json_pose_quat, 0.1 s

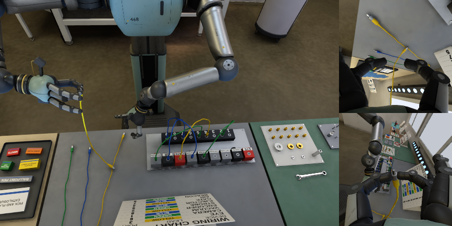R 520 -226 521, 5 97 -22, 92 3 38, 6, tips 0 -15 128, 23 79 145, 0 9 130, -23 78 145. L 468 -117 147, 26 -43 -86, 86 50 0, 32, tips 0 26 129, 23 -102 129, 0 -24 130, -23 -103 129. Base. Camera 974 -15 1049, -56 10 -83, 10 99 5
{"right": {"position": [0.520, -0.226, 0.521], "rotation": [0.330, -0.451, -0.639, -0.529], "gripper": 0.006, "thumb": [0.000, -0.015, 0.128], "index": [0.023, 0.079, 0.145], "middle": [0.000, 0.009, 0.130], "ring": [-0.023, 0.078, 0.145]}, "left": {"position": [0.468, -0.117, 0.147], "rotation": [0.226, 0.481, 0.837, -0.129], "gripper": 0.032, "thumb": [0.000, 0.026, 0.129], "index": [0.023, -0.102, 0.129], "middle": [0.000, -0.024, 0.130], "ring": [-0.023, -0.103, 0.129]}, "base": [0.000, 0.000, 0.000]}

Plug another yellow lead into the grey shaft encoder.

{"right": {"position": [0.551, -0.198, 0.534], "rotation": [0.344, -0.454, -0.643, -0.512], "gripper": 0.000, "thumb": [0.000, 0.000, 0.118], "index": [0.023, 0.078, 0.145], "middle": [0.000, -0.015, 0.112], "ring": [-0.023, 0.077, 0.145]}, "left": {"position": [0.467, -0.117, 0.147], "index": [0.023, -0.103, 0.129]}}
